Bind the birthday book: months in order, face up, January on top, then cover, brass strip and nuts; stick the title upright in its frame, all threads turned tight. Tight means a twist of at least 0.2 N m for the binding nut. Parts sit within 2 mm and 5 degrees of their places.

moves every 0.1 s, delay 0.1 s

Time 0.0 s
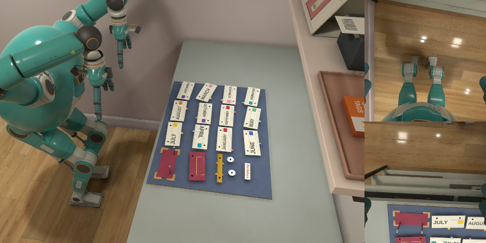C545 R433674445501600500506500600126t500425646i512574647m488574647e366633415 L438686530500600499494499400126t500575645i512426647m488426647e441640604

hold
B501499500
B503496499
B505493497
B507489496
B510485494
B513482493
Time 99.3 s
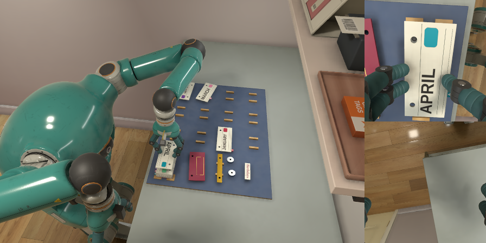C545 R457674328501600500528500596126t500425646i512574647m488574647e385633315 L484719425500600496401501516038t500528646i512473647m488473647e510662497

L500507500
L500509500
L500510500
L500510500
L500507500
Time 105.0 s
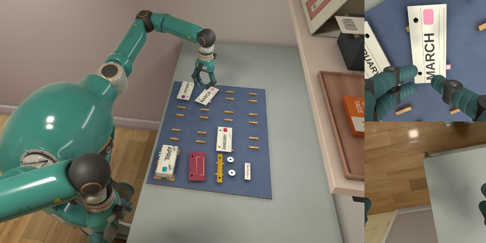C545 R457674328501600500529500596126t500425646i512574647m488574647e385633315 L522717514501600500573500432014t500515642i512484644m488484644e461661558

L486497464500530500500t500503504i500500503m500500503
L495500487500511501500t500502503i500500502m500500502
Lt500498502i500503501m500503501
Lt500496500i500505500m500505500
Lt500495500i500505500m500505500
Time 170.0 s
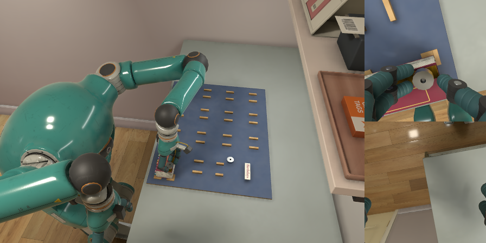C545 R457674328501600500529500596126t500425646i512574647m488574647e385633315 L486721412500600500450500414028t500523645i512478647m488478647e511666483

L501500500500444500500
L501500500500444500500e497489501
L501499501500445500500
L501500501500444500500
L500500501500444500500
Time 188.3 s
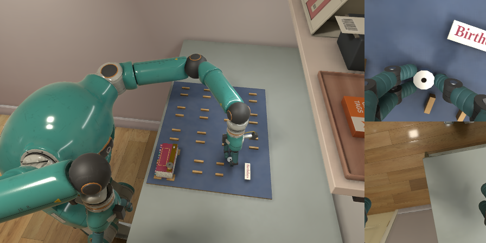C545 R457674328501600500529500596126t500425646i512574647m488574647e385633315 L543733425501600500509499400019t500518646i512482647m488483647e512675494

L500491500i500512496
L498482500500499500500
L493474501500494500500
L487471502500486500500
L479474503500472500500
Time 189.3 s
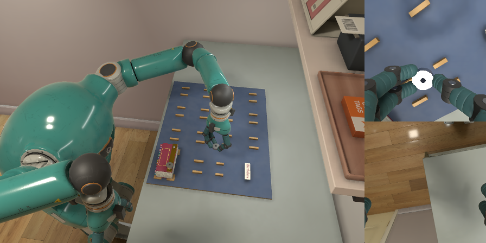C545 R457674328501600500528500596126t500425646i512574647m488574647e385633315 L527716428501600499576499435016t500516645i512483646m488483647e510665501

L464500506500449501500
L465499506500449501500
L465500505500449501500
L464501505500449501500
L464501506500454500500e494487505
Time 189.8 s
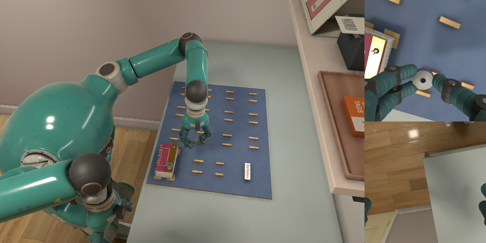C545 R457674328501600500528500596126t500425646i512574647m488574647e385633315 L507715432500600499597500524016t500516645i512483646m488483647e507660507

L466502506500461500500e494486504
L473505504500474501500e497493501
L481507503500487501500
L491505502
L498501500500499501500
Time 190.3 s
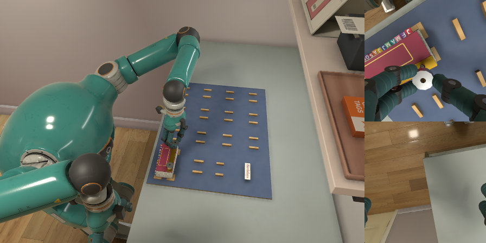C545 R457674328501600500529500596126t500425646i512574647m488574647e385633315 L491717435500600499567500574016t500516645i512483646m488483647e505655509

L500500500
hold
L500501500
L500502500
L500504500
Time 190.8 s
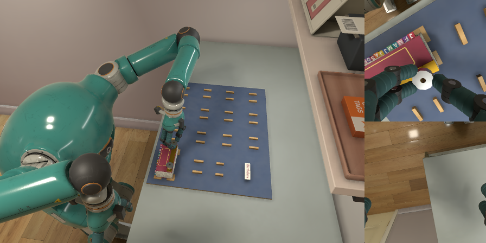C545 R457674328501600500528500596126t500425646i512574647m488574647e385633315 L490718435499600499566501575016t500516645i512483646m488483647e505655509

L501505500
L500505500
L500505500
L500505500500502500500
L500503500500512500500
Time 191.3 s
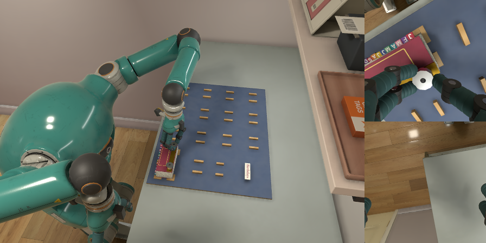C545 R457674328501600500528500596126t500425646i512574647m488574647e385633315 L490720435499600499566501575016t500516645i512483646m488483647e505656509

L501501500500525500500
L501500499500541500500
L501500499500553499500e503507499
L500501499500558499500
L500501499500559500500e502506496
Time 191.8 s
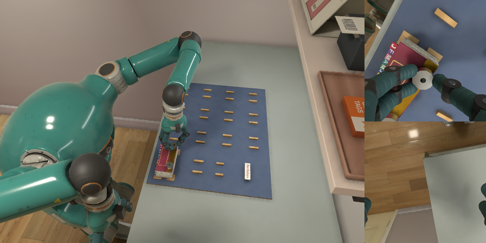C545 R457674328501600500528500596126t500425646i512574647m488574647e385633315 L491721435500600499596501527016t500516645i512483646m488483646e506660508

L500500499500559500500
L499500499500559500500
L499501499500559500500e503508498
L499500499500560500500
L499500499500559499500
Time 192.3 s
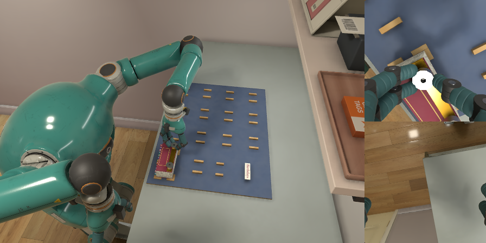C545 R457674328501600500528500596126t500425646i512574647m488574647e385633315 L490721434500600499567500426016t500516645i512483646m488484646e508664507

L499500499500559500500e502506499
L499500500500559500500
L499500500500559500500
L499500500500558500500e502508499
L499501501500559500500
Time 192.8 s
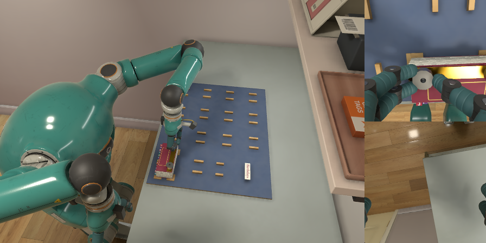C545 R457674328501600500528500596126t500425646i512574647m488574647e385633315 L490721434500600500474500403016t500516645i512483646m488484646e509668506

L499500501500559500500e501506500
L499500501500559500500
L500501501500559500500
L500501501500560500500e501507502
L500500501500559500500
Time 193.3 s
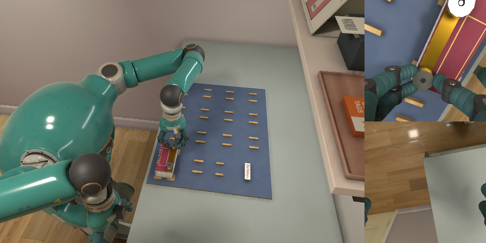C545 R457674328501600500529500596126t500425646i512574647m488574647e385633315 L489721435500600499400500491016t500516645i512483646m488484646e510672506

L500500501500559500500
L501500501500559500500
L501500501500559500500e500505499
L501500500501560500500
L501501500501557500500
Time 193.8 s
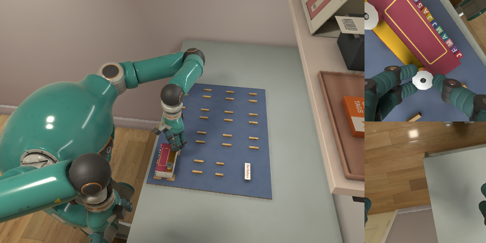C545 R457674328501600500528500596126t500425646i512574647m488574647e385633315 L490721435500600499448501585016t500516645i512483646m488484646e510676506

L501500500500547500500
L501500500500533500500
L500500500500518500500
L500500500
L500500500501501500500
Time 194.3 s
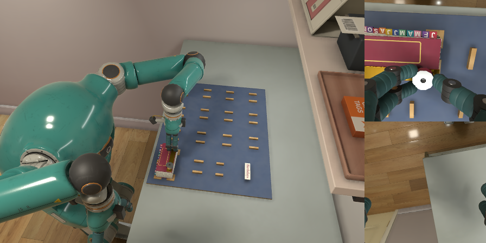C545 R457674328501600500529500596126t500425646i512574647m488574647e385633315 L490721435500600499518501598016t500516645i512483646m488484646e511680506

hold
hold
L500500500500501500500t500489496i500509497m500510497
L500499500499499500500t500496499i500503499m500503499
L500499500500488500500t500501500i500499500m500499500e500496502
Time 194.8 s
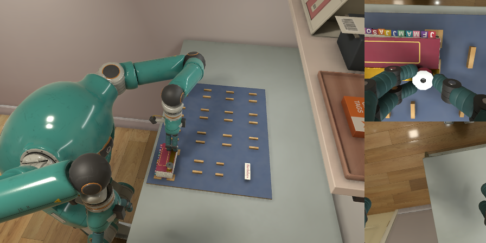C545 R457674328501600500529500596126t500425646i512574647m488574647e385633315 L490721435500600500520500598016t500516645i512483646m488484646e511680505

L499500500500474500500t500502500i500498500m500498500
L499500500500459500500t500503500i500497500m500497500
L499499500500447500500t500503500i500496500m500497500e498489501
L499500500500442500500
L499500499500441500500t500502500i500499500
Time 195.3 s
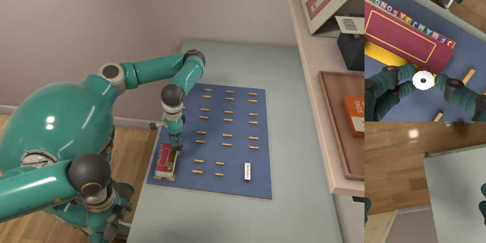C545 R457673328501600500528500596126t500425646i512574647m488574647e385633315 L490721435500600499463501593023t500520646i512480646m488480647e511677506

L499501499500440500500
L499499499500440500500t500501500m500499500e499491500
L500499499499441500500t500501500
L500500498499441500500
L500500499500440500500i500499500e497489500
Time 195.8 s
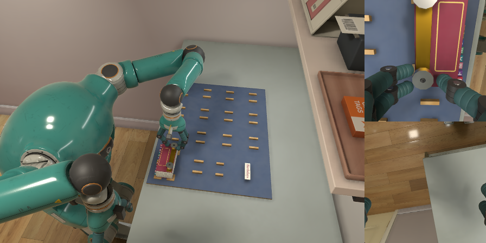C545 R457674328501600500529500596126t500425646i512574647m488574647e385633315 L489721435500600499400500509027t500522646i512479646m488478647e510673506

L501500499500441500500
L501500499500441500500
L501500499500441500500
L501500500500441500500e498492501
L501500500500440500500
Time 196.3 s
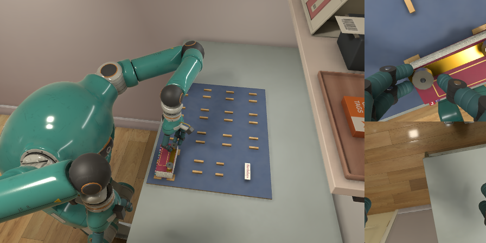C545 R457674328501600500529500596126t500425646i512574647m488574647e385633315 L490721434500600499449499414028t500523646i512478646m488478647e509668506

L501500500500441500500
L502499500500440500500e497489502
L501500501500441500500
L501500501500441500500
L500500501500441500500
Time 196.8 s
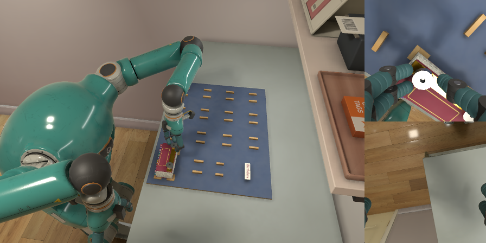C545 R457674328501600500528500596126t500425646i512574647m488574647e385633315 L491721434500600500545500411028t500523646i512478646m488478647e508663507

L500500501500440500500
L500500501500441500500e496489501
L500500501500441500500
L500499501500440500500
L499500501500443500500
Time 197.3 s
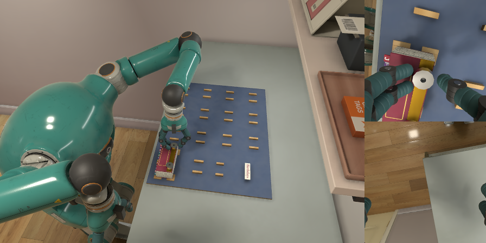C545 R457674328501600500529500596126t500425646i512574647m488574647e385633315 L491721435500600499599500512028t500523646i512478646m488478647e506659508

L499500501500453500500
L500500500500465500500
L500500500500482500500
hold
hold
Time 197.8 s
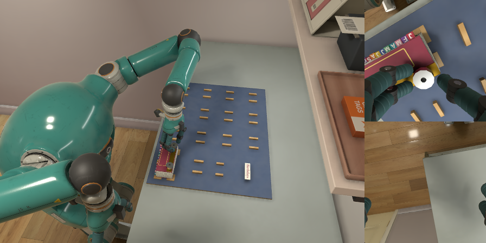C545 R457674328501600500528500596126t500425646i512574647m488574647e385633315 L490721435500600500565500576028t500523646i512478646m488478647e506657508

L500500500500500500500
hold
Lt500495500i500504500m500505500
L500501500500497500500t500494500i500505500m500506500
L500501500500495500500t500494500e499496501
L500501500500496500500t500494500i500505500m500506500
L500500500500500500500t500500499i500505500m500501499
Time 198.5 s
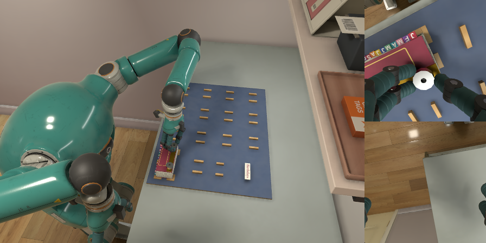C545 R457674328501600500528500596126t500425646i512574647m488574647e385633315 L490721435500600499561501579020t500518646i512481646m488482647e505656508

L500501500500512500500t500496498i500502499m500504498
L500501500500526500500t500489496i500506498m500508497
L501500500500541500500t500483494i500510496m500512496
L501500499500552500500t500482493i500512496m500513496
L500500499500558500500i500512495m500514495e502506498
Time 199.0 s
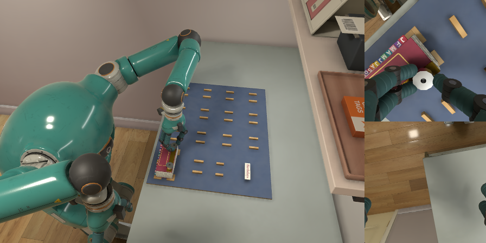C545 R457674328501600500529500596126t500425646i512574647m488574647e385633315 L490721435500600499579500561017t500517646i512483647m488483647e506658509

L500500499500560500500t500484493
L500500499500559500500
L500500499500558500500e502505498
L499500499500559500500
L499500499500559500500
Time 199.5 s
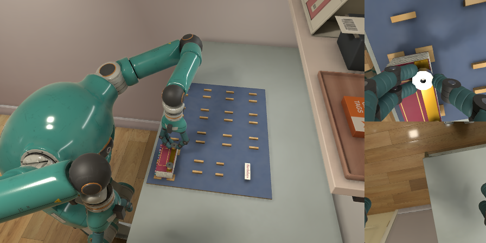C545 R457674328501600500528500596126t500425646i512574647m488574647e385633315 L491721434499600499591500459016t500516645i512483646m488483647e507662508

L499500499500560500500
L499500499500559499500e502506497
L499500500500559500500
L499500500500559500500
L499500500500558500500e502507501
